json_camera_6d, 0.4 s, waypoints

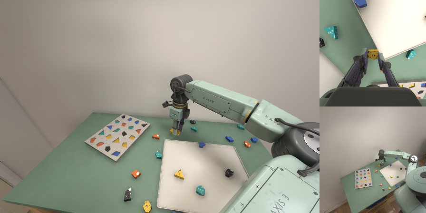R 87 118 595, 0 84 54, -57 44 -69, 26. Base. Camera 491, 0 -84 -54
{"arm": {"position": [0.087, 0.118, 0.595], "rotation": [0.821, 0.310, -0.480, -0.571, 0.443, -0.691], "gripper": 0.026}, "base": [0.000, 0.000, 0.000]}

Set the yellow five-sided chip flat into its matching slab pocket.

{"arm": {"position": [0.009, 0.118, 0.597], "rotation": [0.488, 0.472, -0.735, -0.873, 0.261, -0.412], "gripper": 0.020}, "base": [0.000, 0.000, 0.000]}
